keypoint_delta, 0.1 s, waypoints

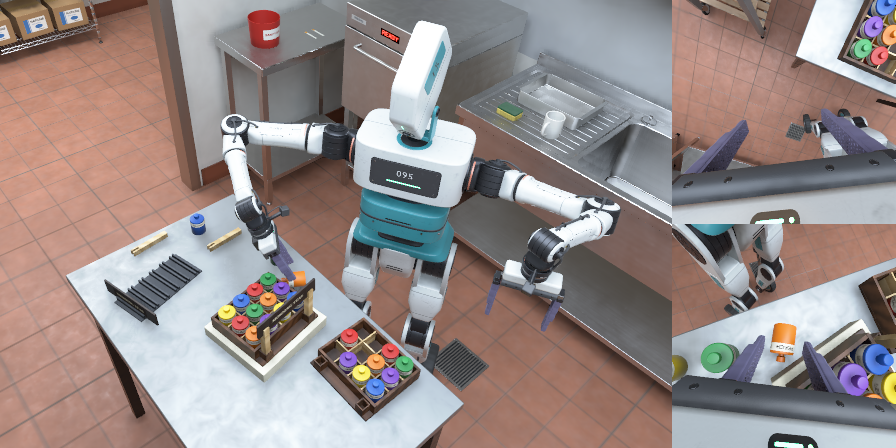R -92 1335 1191, 44 90 -4, 16 -12 -98, 66. L 496 1157 890, 0 100 0, -94 0 34, 128. Base. Camera 1406, 3 69 72, 100 -4 0

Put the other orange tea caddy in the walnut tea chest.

R513527498499500501500500501 L501500500500500499500500501 B499500500
